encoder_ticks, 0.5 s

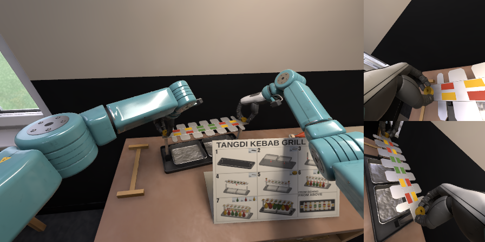R joints 75 28 -22 43 58 -82 -44, 663 -347 180, -1 0 -100, 78 63 -1, 17, tips 15 30 124, 24 63 126, 6 60 125. L joints 93 -5 -86 57 48 -99 100, 607 14 182, 0 0 -100, -75 -66 0, 18, tips 15 -28 124, 24 -61 126, 6 -61 125. Torso joints 312. Base. Head -6 36. Camera 154 -9 563, 80 -8 -59, -10 -99 0
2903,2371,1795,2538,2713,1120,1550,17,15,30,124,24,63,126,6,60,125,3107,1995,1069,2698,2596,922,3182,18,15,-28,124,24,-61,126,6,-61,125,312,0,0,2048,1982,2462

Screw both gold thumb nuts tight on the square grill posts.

2784,2395,1769,2830,2445,1129,2162,0,18,53,117,22,50,122,6,52,121,3112,2170,1051,2923,2637,1166,2855,1,17,-49,117,22,-51,121,6,-52,120,312,0,0,2048,1982,2462
